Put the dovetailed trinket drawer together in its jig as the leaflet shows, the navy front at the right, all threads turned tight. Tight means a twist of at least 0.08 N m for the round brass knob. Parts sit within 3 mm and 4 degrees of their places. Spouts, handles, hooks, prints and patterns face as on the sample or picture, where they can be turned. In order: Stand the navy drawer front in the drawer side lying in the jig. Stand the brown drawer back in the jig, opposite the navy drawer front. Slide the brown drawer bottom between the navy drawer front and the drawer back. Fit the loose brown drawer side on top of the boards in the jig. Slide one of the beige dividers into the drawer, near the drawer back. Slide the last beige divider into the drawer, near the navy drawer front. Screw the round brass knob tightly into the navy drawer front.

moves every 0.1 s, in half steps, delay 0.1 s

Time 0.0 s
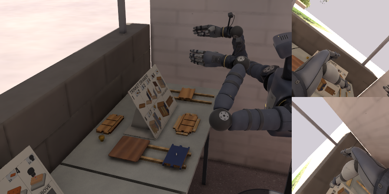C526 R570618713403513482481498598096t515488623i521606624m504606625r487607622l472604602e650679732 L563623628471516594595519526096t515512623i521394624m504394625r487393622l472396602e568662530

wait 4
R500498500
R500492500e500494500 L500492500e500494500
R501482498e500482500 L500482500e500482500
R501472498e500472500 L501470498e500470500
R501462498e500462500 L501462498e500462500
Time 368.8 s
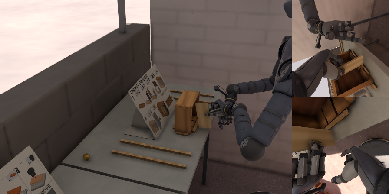C526 R598716615493505400457590508054t515500625i515594625m506544574r490540566l479539560e689693688 L573705618416544533461496408003t515463624i524444625m505445625r490457556l479461553e594679501

L500500500
hold
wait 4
L500500500500502500500
L499500502
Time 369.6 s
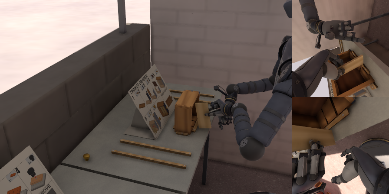C526 R598716615493505400457590508054t515500625i515594625m506544574r490540566l479539560e689693688 L573705618417544533461496408003t515463624i524444625m505445625r490457556l479461553e594679502

L496500502
L493498502502500501500
L493498502
L493500502500500503500
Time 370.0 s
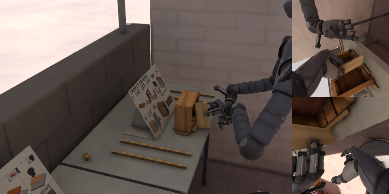C526 R598716615493505400457590508054t515500625i515594625m506544574r490540566l479539560e689693688 L572705619417544534461496408003t515463624i524444625m505445625r490457556l479461553e593678502

hold
hold
hold
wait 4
L497502500502502504500
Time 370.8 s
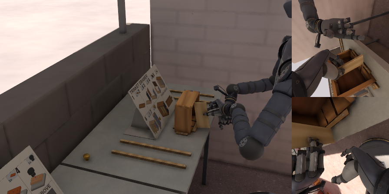C526 R598716615493505400457590508054t515500625i515594625m506544574r490540566l479539560e689693688 L571705619416543534461496408003t515463624i524444625m505445625r490457556l479461553e593679502

L496504502503502510500
L496506502504500511500
L496506502504500511500
L496506502503500510500
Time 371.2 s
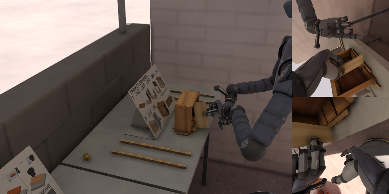C526 R598716615493505400457590508054t515500625i515594625m506544574r490540566l479539560e689693688 L570705619414537535460496408003t516463624i524444625m505445625r490457556l479461553e595680501

L496506502501500508500
L499504502501500506500
hold
L500502500
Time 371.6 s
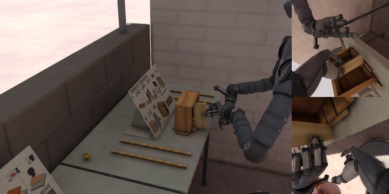C526 R598716615493505400457590508054t515500625i515594625m506544574r490540566l479539560e689693688 L569706620412532536461494408003t515463624i524444625m505445625r490457556l479461553e598682501

hold
hold
hold
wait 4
L497498500
